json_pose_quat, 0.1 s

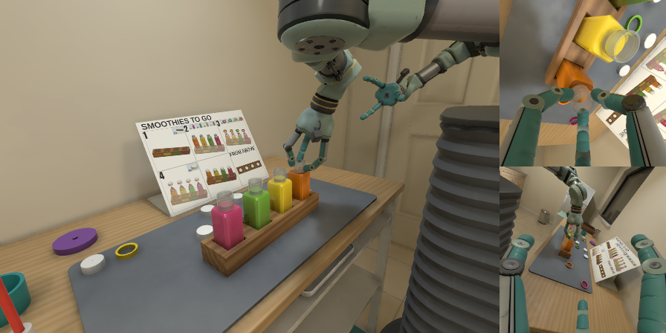R 424 -222 288, 15 99 -8, 99 -15 1, 142, tips 0 -82 147, 71 41 147, -71 41 147. L 480 212 152, 37 0 -93, 47 86 19, 29, tips 0 22 146, 20 -11 146, -19 -11 146. Base. Camera 168 748 346, 65 -70 -31, -74 -67 -5
{"right": {"position": [0.424, -0.222, 0.288], "rotation": [0.438, -0.554, -0.483, -0.518], "gripper": 0.142, "thumb": [0.000, -0.082, 0.147], "index": [0.071, 0.041, 0.147], "middle": [-0.071, 0.041, 0.147]}, "left": {"position": [0.480, 0.212, 0.152], "rotation": [0.181, 0.261, 0.947, 0.052], "gripper": 0.029, "thumb": [0.000, 0.022, 0.146], "index": [0.020, -0.011, 0.146], "middle": [-0.019, -0.011, 0.146]}, "base": [0.000, 0.000, 0.000]}

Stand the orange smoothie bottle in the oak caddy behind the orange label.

{"right": {"rotation": [0.437, -0.554, -0.483, -0.518]}, "left": {"position": [0.480, 0.212, 0.154], "rotation": [0.180, 0.260, 0.947, 0.052], "gripper": 0.030, "thumb": [0.000, 0.024, 0.146], "index": [0.021, -0.012, 0.146], "middle": [-0.020, -0.012, 0.146]}}
